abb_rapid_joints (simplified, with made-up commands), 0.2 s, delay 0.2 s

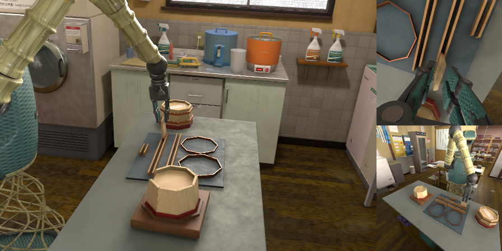R joints 144 -4 25 106 -26 -38 154, 707 17 119, 11 -3 -99, -93 35 -11, 24. Torso joints 540. Camera 429 -1408 724, 25 88 -40, 97 -25 4
MoveAbsJ [144.1,-4.0,25.3,105.8,-26.2,-37.6,153.7], v10, fine, tool0;
g_MoveTo 24.2;
Set_torso [540.1];

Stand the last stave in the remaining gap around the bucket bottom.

MoveAbsJ [144.1,-4.1,25.3,105.7,-26.2,-37.6,153.8], v10, fine, tool0;
g_MoveTo 0.3;
